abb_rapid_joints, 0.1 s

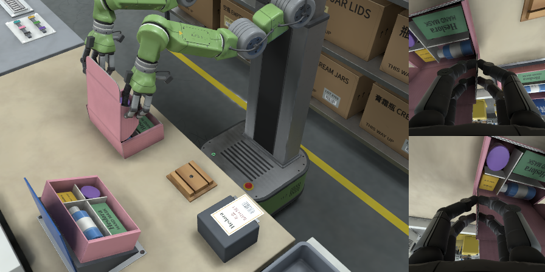R joints -9 4 62 46 35 -110 -60, 646 -112 163, 37 5 -93, -25 97 -5, 0, tips 19 -4 145, 18 9 144, -18 6 145, -18 -7 143. L joints -9 9 48 60 39 -117 -57, 646 113 162, 37 -5 -93, 24 97 4, 0, tips 18 6 146, 18 -6 146, -18 -7 146, -18 5 146. Torso joints 733. Base. Camera 1044 967 977, -43 -56 -70, -79 61 0
T_ROB_R: MoveAbsJ [-8.9,3.7,62.3,46.3,35.0,-109.9,-60.4], vmax, fine, tool0;
T_ROB_R: g_MoveTo 0.0;
T_ROB_R: Set_thumb [18.6,-3.9,144.9];
T_ROB_R: Set_index [18.4,8.7,143.7];
T_ROB_R: Set_middle [-18.4,5.7,145.1];
T_ROB_R: Set_ring [-18.4,-6.9,143.4];
T_ROB_L: MoveAbsJ [-8.6,9.0,48.2,59.5,38.8,-116.6,-56.5], vmax, fine, tool0;
T_ROB_L: g_MoveTo 0.0;
T_ROB_L: Set_thumb [18.3,6.0,146.5];
T_ROB_L: Set_index [18.4,-6.2,146.5];
T_ROB_L: Set_middle [-18.4,-7.1,146.0];
T_ROB_L: Set_ring [-18.4,5.3,145.6];
Set_torso [733.3];
Set_base [0.0,0.0,0.0];

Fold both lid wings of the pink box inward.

T_ROB_R: MoveAbsJ [-11.0,-3.4,63.7,52.6,28.9,-104.3,-53.5], vmax, fine, tool0;
T_ROB_R: Set_thumb [18.5,17.3,131.8];
T_ROB_R: Set_index [18.4,-20.4,125.3];
T_ROB_R: Set_middle [-18.4,-27.5,121.9];
T_ROB_R: Set_ring [-18.4,18.2,128.4];
T_ROB_L: MoveAbsJ [-10.6,2.7,48.9,65.8,32.7,-110.9,-50.4], vmax, fine, tool0;
T_ROB_L: g_MoveTo 0.5;
T_ROB_L: Set_thumb [18.4,-20.4,130.1];
T_ROB_L: Set_index [18.4,30.7,120.3];
T_ROB_L: Set_middle [-18.4,27.6,122.0];
T_ROB_L: Set_ring [-18.4,-26.9,122.9];
Set_base [0.1,0.0,0.0];
